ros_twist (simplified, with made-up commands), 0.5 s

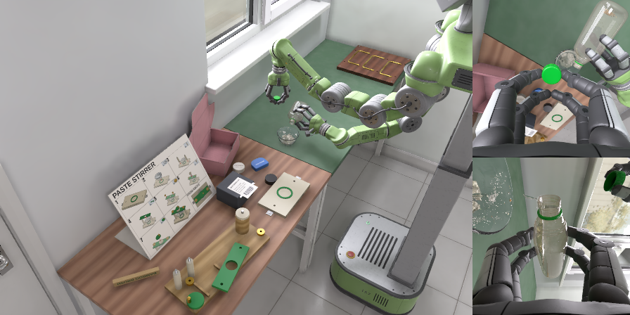R 593 8 118, 98 -18 3, -2 8 100, 40, tips 18 -28 146, 18 28 146, -18 28 146, -18 -28 146. L 655 108 231, 0 0 -100, -87 -50 0, 25, tips 18 21 146, 18 -20 146, -18 -7 142, -18 7 142. Base. Camera -59 1509 1275, 41 -62 -67, -83 -56 0

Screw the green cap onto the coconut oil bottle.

right_twist: {linear: {x: 0.003, y: -0.020, z: -0.001}, angular: {x: 0.77, y: 0.13, z: 0.00}}
right_gripper: {position: 0.025}
right_thumb: {thumb_x: 0.000, thumb_y: 0.000, thumb_z: 0.000}
right_index: {index_x: 0.000, index_y: 0.000, index_z: 0.000}
right_middle: {middle_x: 0.000, middle_y: 0.000, middle_z: 0.000}
right_ring: {ring_x: 0.000, ring_y: 0.000, ring_z: 0.000}
left_twist: {linear: {x: 0.000, y: 0.000, z: 0.000}, angular: {x: 0.00, y: 0.00, z: 0.00}}
left_gripper: {position: 0.010}
left_thumb: {thumb_x: 0.000, thumb_y: 0.000, thumb_z: 0.000}
left_index: {index_x: 0.000, index_y: 0.000, index_z: 0.000}
left_middle: {middle_x: 0.000, middle_y: 0.000, middle_z: 0.000}
left_ring: {ring_x: 0.000, ring_y: 0.000, ring_z: 0.000}
cmd_vel: {linear: {x: 0.000, y: 0.000}, angular: {z: 0.000}}
